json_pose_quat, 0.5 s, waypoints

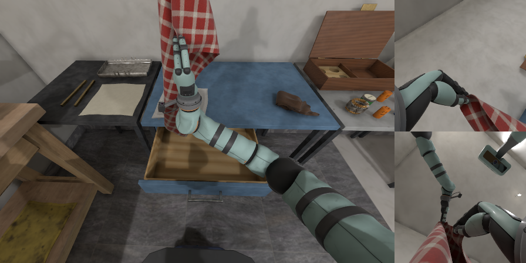R 536 60 1159, 65 17 74, -72 -19 67, 0, tips 11 37 105, 15 42 105, 4 44 106. L 587 62 1382, 70 -25 -67, -63 23 -74, 0, tips 13 -32 106, 18 -42 105, 4 -42 106. Base. Head 2 38. Camera 192 4 1284, 63 3 -77, 3 -100 -1
{"right": {"position": [0.536, 0.060, 1.159], "rotation": [0.569, 0.219, 0.285, 0.740], "gripper": 0.000, "thumb": [0.011, 0.037, 0.105], "index": [0.015, 0.042, 0.105], "middle": [0.004, 0.044, 0.106]}, "left": {"position": [0.587, 0.062, 1.382], "rotation": [0.232, -0.525, 0.748, -0.332], "gripper": 0.000, "thumb": [0.013, -0.032, 0.106], "index": [0.018, -0.042, 0.105], "middle": [0.004, -0.042, 0.106]}, "base": [0.000, 0.000, 0.000], "head": [0.036, 0.663]}

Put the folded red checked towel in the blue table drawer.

{"right": {"position": [0.535, 0.053, 1.158], "rotation": [0.543, 0.245, 0.310, 0.741], "thumb": [0.014, 0.054, 0.097], "index": [0.016, 0.030, 0.100], "middle": [0.004, 0.037, 0.102]}, "left": {"position": [0.585, 0.067, 1.380], "rotation": [0.214, -0.530, 0.749, -0.336], "thumb": [0.015, -0.054, 0.097], "index": [0.016, -0.028, 0.100], "middle": [0.004, -0.034, 0.102]}, "head": [0.035, 0.661]}
